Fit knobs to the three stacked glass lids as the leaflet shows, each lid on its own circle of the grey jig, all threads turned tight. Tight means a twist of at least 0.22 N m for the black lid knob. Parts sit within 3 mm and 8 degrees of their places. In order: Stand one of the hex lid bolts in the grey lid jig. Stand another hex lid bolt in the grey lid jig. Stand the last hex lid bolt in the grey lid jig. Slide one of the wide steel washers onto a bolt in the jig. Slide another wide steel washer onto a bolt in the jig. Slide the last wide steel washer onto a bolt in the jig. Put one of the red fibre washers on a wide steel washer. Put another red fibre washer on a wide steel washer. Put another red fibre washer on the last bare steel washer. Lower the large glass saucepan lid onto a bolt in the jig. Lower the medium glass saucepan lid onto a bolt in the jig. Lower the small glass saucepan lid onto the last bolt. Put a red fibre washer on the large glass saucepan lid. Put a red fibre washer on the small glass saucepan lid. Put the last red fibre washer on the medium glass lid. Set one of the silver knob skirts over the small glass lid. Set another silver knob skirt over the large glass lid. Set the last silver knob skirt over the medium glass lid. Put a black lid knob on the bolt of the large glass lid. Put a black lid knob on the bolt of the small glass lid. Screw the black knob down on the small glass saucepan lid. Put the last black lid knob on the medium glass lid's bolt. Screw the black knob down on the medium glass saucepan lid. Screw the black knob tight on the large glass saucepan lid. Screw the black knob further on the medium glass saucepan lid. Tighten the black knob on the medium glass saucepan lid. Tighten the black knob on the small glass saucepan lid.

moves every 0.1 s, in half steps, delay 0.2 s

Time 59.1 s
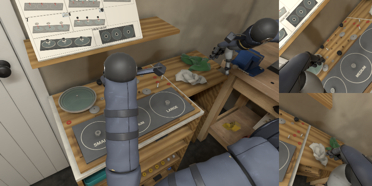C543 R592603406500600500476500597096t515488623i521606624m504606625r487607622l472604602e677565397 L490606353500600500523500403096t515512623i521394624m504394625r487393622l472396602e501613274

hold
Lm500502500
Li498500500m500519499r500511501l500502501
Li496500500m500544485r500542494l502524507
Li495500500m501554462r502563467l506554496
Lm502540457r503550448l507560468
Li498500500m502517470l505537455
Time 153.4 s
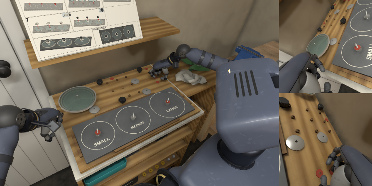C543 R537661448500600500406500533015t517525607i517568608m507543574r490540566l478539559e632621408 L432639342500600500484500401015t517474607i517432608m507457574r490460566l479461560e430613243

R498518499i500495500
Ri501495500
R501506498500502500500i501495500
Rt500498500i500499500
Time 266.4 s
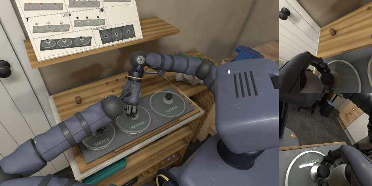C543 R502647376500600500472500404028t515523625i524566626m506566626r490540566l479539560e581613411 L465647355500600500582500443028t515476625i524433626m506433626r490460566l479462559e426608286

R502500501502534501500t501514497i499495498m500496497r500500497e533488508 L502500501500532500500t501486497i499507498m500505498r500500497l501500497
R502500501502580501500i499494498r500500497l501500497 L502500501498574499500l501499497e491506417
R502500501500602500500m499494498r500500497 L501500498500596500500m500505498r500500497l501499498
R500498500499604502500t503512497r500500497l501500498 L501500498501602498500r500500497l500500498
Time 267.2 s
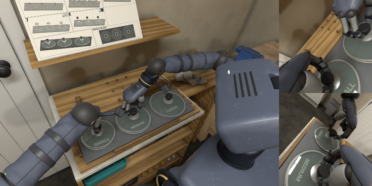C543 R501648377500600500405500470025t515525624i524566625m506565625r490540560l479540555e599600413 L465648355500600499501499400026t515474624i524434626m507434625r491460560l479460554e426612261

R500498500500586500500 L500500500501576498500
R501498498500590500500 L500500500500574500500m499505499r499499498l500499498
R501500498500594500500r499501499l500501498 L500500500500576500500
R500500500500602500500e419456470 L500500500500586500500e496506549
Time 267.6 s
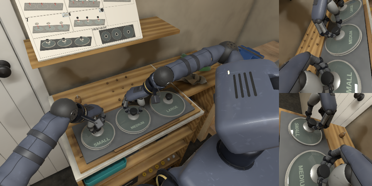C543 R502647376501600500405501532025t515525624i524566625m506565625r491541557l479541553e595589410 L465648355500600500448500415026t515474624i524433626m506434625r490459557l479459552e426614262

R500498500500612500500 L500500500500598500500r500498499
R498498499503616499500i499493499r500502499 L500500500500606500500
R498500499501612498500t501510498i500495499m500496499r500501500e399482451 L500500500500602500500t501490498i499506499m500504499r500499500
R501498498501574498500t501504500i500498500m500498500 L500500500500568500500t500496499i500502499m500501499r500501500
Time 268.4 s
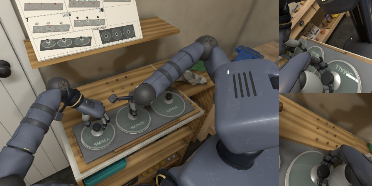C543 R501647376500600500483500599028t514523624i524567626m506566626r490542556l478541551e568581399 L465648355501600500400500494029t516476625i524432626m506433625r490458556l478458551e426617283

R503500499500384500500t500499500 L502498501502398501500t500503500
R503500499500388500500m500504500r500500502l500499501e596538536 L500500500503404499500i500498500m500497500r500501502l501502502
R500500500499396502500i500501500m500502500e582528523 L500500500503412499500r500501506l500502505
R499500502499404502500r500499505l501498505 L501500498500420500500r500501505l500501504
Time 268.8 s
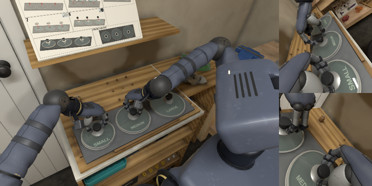C543 R502648376501600500413501549035t515521624i524571626m506571626r490541557l478541551e590587409 L465648355500600499434499425036t515479624i524428626m506428625r490459556l478459551e425614264

R500500500499412502500l501499504e541526512 L500498500500424500500t500499500l500501503
R500500500497418501500 L500500500500424500500m501500500r500499504l500500502
R497498501497420501500r500500502l500500502e504562515 L500500500502422501500
R497500501498418499500r500500502e482592516 L502500501500418500500l501500502
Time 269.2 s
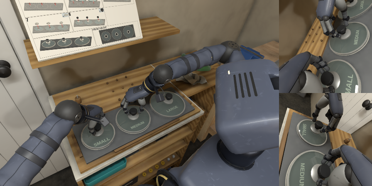C543 R502647376500600501401501484036t515521624i524572626m506572626r490540562l479539556e599593411 L465648355500600499486499401037t515479624i524427626m506427625r490459562l478461556e426612260

R499502502500410500500r500500502l500500502e463600510 L501498503500410500500r500500502
R502502501500400500500r500500502 L499500502500400500500r500501501l500500502
R500500500500390500500r500500502l500500502 L500500500500394500500l500500502e502480608
R498498499500398500500t500505500i500494500m500494500r500500502 L500498500500406500500t499495500i500506500m500505500r500501501
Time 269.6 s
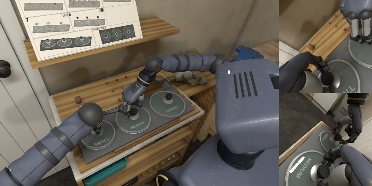C543 R502648377500600500431501427036t515521624i524572626m506572626r490540564l478539558e592611413 L465648355500600500550500413036t516479624i524427626m507427625r490459565l479461558e425610271

R499500497500440500500 L500500500499446502500
Rt500505500i500494500m500494500l501500501 Lt500495500i500506500m500505500
R501500498500498500500t500499500i500499500 L501500498497498501500t500501500i500506500m500505500
R500500500t501505499i499497499m500498499l501500500 Lt500498499i500502499m500501499
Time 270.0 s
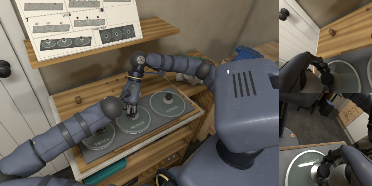C543 R501647376500600500472500404028t515524625i524567626m506567626r490540566l478539559e581614411 L465647355500600501582501443029t515476625i524432626m507432625r490460566l479461560e426607285

Rt501510498i499495499m500497498r500500497l500500498 Lt501493499i499503499m499502499r500500499l500500499
R500500500501514498500t501513497i499494498m500495498 L501500498498514499500t501487497i499504498m499503498r500500497l501500497
R500500500503558499500m500495498r500500497l501500497 L503500499498552499500t501486497i499506499m500504499
R500500500502594501500t502512497i499493498m500494498r500500497 L501500498500586500500i499507498m500505498r500500497l501499497
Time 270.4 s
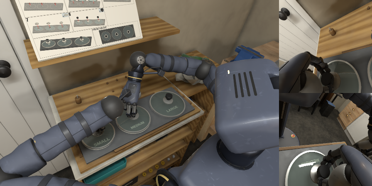C543 R501648376500600500469500405026t514525624i524567626m506566625r490540564l479539558e582614411 L465647355500600500580500440027t515475624i524433626m506433625r490460565l479461558e426607284

R502498501499604502500r500500497l501501498e578468513 L501500498502600501500r500500497l501500497
R502498501499600502500r500500497l500500498 L500500500501600498500t500489498i499508498r500500497l500500498
R502498501499594502500 L500500500501594498500m500505499r500500497l500500498
R500498500499590502500r500500497l500500498 L500500500503588499500e506502452
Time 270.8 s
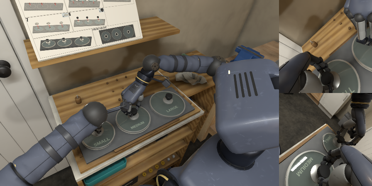C543 R501648376501600500415501448025t514526624i524567625m506566625r490540561l479540555e596608413 L465648355500600499525499403026t515474624i524433625m506433625r491460561l479461555e425611265

R500498500500588500500 L500500500503584499500m500504499r500499497l500499498
R501500498500588500500r500501498l500501498 L498500499501580498500
R501500498500592500500e460476491 L498500499501580498500
R500500500500600500500 L499500502500582500500r499499498l500499499
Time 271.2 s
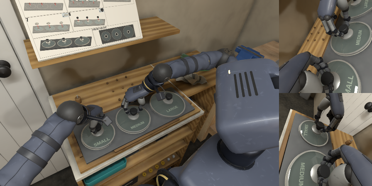C543 R502648376501600500400501502025t514526624i524567625m506566625r490540558l479540553e598600413 L465648355500600500470500405026t515474625i524433625m506433625r491460558l479460553e426611260

R500498500500608500500t503511497r499501499l500501499 L499500502500590500500
R500498500501614498500 L500500500500598500500
R500500500501616498500e392470458 L500500500500604500500t500488497r500498499l500499499
R499500497501612498500t503510498i499494499m500495499r500501499e400444444 L500500500500604500500t500490498i499506499r500499500
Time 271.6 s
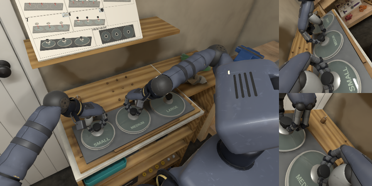C543 R502648377500600499436501577026t514525624i524566625m506566625r490542557l478541552e581594408 L465648355500600500414500448026t515474625i524433625m506433625r490459556l478459552e425615270

R501498498503578499500t501504500i500498500m500498500e435446454 L502500501500574500500t500496499i500503499m500502499
R501498498503536499500t500499500i500501500m500501500r500499500 L502500501500532500500t500501500i500499500m500499500r500501500l500501501
Rt500499500i500502500m500502500r500499501 Lt500502500i500498500m500498500r500501500
Rt500498500i500503500m500503500 L500500500t500503500i500497500m500497500
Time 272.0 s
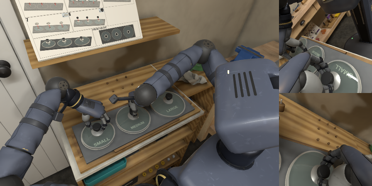C543 R501648376499600501487499599027t514524624i524567626m506567626r490542556l478541551e567585400 L465648355501600500400501498028t515476625i524433625m506433625r490458556l478458551e426616283

Rt501497500i500504500m500504500 Lt500503500i500496500m500496500
Lt500503500
Rt501499500i500503500m500503500r500500502l500499501 Lr500500503l500500502
Rr500499504l500499503 Lr500501504l500500503
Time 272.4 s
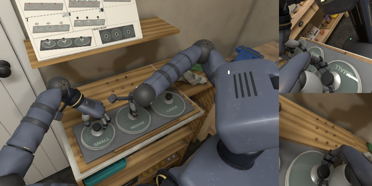C543 R501647376499600500488500599034t514521624i524571626m506571626r490541557l478541551e567585400 L465648355500600500400500498035t515479625i524428626m506429625r490459556l478459552e426616283

Rl500499503 Lt500499500r500501507l500500504
Rr500499506l501499506 Lt500499500l501502505
R500500500498494499500l501499504 L500500500500496500500r500500504l501502503
R500500500498456499500r500501503l501499504 L500500500500460500500r500500502l501501503
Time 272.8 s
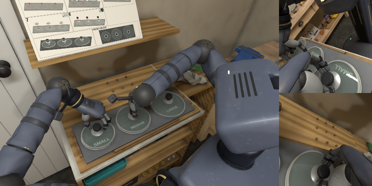C543 R502647376500600500488500599036t515521624i524573626m506572626r490540562l478540556e567585400 L465648355500600500400500498036t515479625i524428626m506428625r490460563l478460556e426616283

R502500501500414500500r500500502e574504535 L500500500500420500500r500500502e494490425
R503498499500390500500r500500501l500500501 L501498498500400500500
R503498499500384500500r500500501e605526540 L503498499502398501500
R502500501499388502500 L502500501502404501500
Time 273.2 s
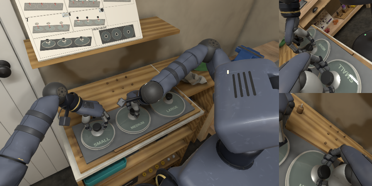C543 R501648376501600500449501586036t515521624i524573626m506572626r490540566l479539559e574586404 L465648355500600499408500461036t515479625i524428626m506428625r490460566l479461559e425615276

R502500501499396502500 L500500500501414498500
R499498502499404502500e561532516 L500498500501418498500
R499498502499410502500 L501498498500420500500
R499498502499414502500 L501498498500420500500
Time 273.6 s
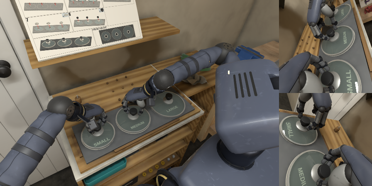C543 R502648376501600500401501515036t515521624i524573626m506572626r490540566l479539559e596594411 L465648355500600500460500408036t515479625i524428626m506428625r490460566l479461559e426612260

R499500502499416502500 L500500500500420500500
R497500501497412501500e482566507 L501500503500414500500e494484539
R498502499498404499500 L499500502500406500500
R500502500500396500500 L500500500500400500500
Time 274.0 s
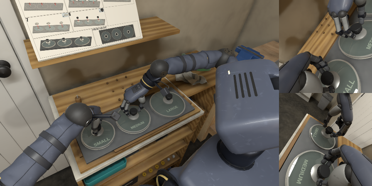C543 R502647376501600500412501453036t515521624i524573626m506572626r490540566l479539559e597604413 L465648355500600500519499402036t515479625i524428626m506428625r490460566l479461559e426610263

R500500500499390502500 L500500500500396500500
R500500500499408502500t500505500i500494499m500494499 L500498500499412502500t500494500i499506500m500505500e509480603
R500500500500450500500 L499500502499454502500
Ri500494500m500494500 L500500500497486501500t500494500i500506500m500505500
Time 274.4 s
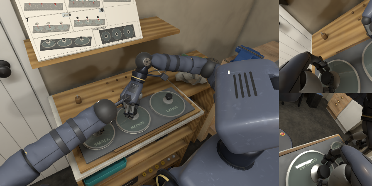C543 R501648376500600499466499406034t515522624i524571626m506571626r490540566l479539559e583613411 L465647355501600501578500438033t515478625i524429626m506429625r490460566l479461559e426607283

Rt501500500i499500500m500499500 L501500498t500500499i500501499m500505500
Rt501505499i499499500m500498499r500500499 Lt500497499i500503499m500501500
Rt501510498i499497499m500497498r500500497l500500497 Lt500492498i499505499m500502499r500500499l500500499
R500500500500522500500t501512497i500495499m500495498l501500497 L503500499500520500500t501487497i499506499m500503498r500500497l500500497
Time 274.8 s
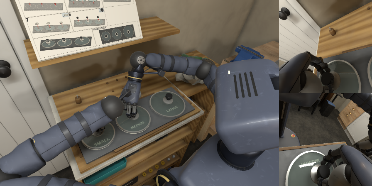C543 R502648376500600500472500404029t515524624i523568625m506568625r490540566l479539559e581613411 L465648355500600500582500443028t515476625i524433625m506433626r490460566l479461559e427606285

R500500500500566500500t501510498r500500497 L503500499500562500500
R500498500500598500500t501511498i499494499m499494499r500500497l501501498 L501500498500592500500r500500497l501499497
R502498501500604500500t501510498m499494498l501500498e572462510 L501500498500602500500t501488497i499507498m500504498r500500497l501499498
R500500500500600500500r500500497l500500498e562434504 L500500500500598500500i499508498r500500497l501499498
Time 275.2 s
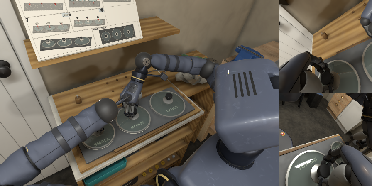C543 R501648376501600500436501423027t515526624i524568625m506568625r490540562l479539556e590612413 L465648355500600499555500416026t515474624i524433626m506433625r490460563l479460556e425609273

R500500500501592503500r500500497l500500498 L500500500501592498500m500505499r500500497l500500498
R502498501501586503500 L498498499501586498500r500500497l500500498
R502498501500584500500r500501498l500501498 L498500499501580498500
R500500500500586500500e480444487 L500500500501578498500r500499498l500499498e500504500
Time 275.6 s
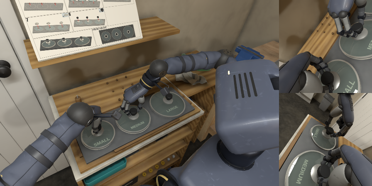C543 R502648376500600500402500481026t514526624i524568625m506567625r490540559l479540553e599599413 L465648355499600499490499401026t515474624i524433626m506433625r490460559l479460553e426611261

R500500500500590500500 L500500500501578498500
R500500500500596500500r499501498l500501499 L500500500501578498500
R500500500500604500500e418458472 L500500500500586500500r499499499
R500500500500612500500 L500500500500598500500
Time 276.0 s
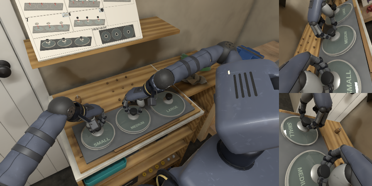C543 R502648376500600500411500545026t514526624i524568625m506567625r490541557l479541552e592590410 L465648355500600500437500422026t516474624i524433626m506433625r490459557l478459552e425613263

R500500500500616500500r500502499e395470455 L500500500500604500500
R498500499500614500500t501509498i500495499m500495499r500501500 L500500500500604500500t500490498i499507498m500504498r500499499e504504594
R501498498501580498500t501504499i500498499m500498499 L502500501500572500500t500496499i500503499m500502499
R501498498501532498500t501500500i500501500m500501500r500499500 Lt500501500i500499500m500499500r500501500
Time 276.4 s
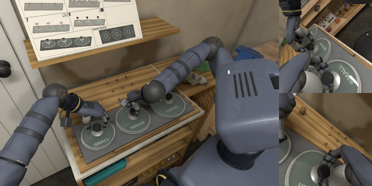C543 R502648377499600500473500596027t514526624i524567625m506567625r490543556l478541551e571583401 L465648355500600500401500485026t516474624i524433626m506433625r490458557l478458551e425615280

R501500498501470498500t501499500i499503500m500502500 L500500500499472502500t500502500i500498500m500498500r500501500
R500500500498418499500t501497500i499504500m500503500e569502533 L500500500499424502500t500503500i500497500m500496500
R503500499498390499500t500497500m500503500 L500500500500400500500t500503500i500496500m500496500
R503500499500384500500 L501498498502396501500i500497500
